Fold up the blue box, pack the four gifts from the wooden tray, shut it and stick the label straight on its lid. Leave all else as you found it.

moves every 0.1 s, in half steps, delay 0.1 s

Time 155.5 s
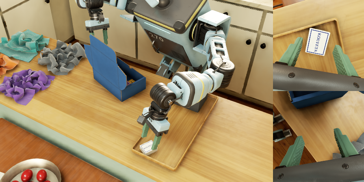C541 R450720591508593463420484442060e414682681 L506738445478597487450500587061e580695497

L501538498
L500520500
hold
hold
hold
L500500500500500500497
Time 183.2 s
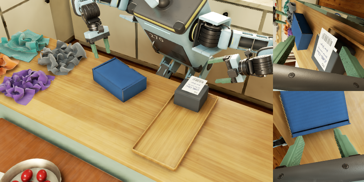C541 R456720569521594472424497435059e416673656 L578712523424547545541588476090e666707557

L492546498499500502460e496534500
L491544499500502500470e497534501
L485542505e495530497
L478534510e496530500
L472530516
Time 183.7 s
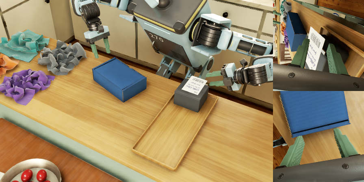C541 R456720568521594472424497435059e416673656 L575725524425547546540588476036e665715557

L471522518
L481512512
hold
L500500500
L500500500
R500500500499500502460 L500500500500500500464
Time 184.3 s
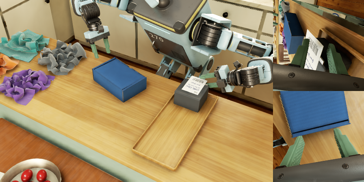C541 R456720568521594472424497435059e416673656 L570728527425547546540588476036e664717556

R500500500499500502460
R500500500500500500460
R500500500500500500473
hold
hold
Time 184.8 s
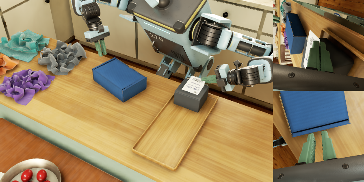C541 R456720569520594472424496435014e416673656 L570727527424546546539589475000e664717556

L501504498
L501468498
L497426498
L481410505498500499500
L458420512500504500500
